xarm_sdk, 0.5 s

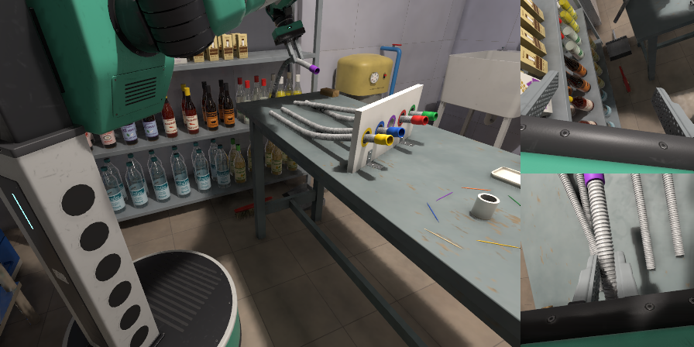R 699 -253 1011, -12 -44 -89, -73 65 -23, 18. L 560 345 1221, 58 -45 -68, -81 -43 -40, 110. Camera -357 -623 1148, 77 40 -50, 44 -90 -3
right.set_servo_cartesian([698.9, -253.0, 1010.9, -165.7, -23.7, -137.6])
right.set_gripper_position(137)
left.set_servo_cartesian([559.8, 345.2, 1220.6, -149.2, -38.1, -81.9])
left.set_gripper_position(850)

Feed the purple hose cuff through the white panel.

right.set_servo_cartesian([632.1, -350.7, 968.6, -168.4, -27.1, -135.0])
right.set_gripper_position(0)
left.set_servo_cartesian([559.7, 345.2, 1220.7, -149.2, -38.0, -81.9])
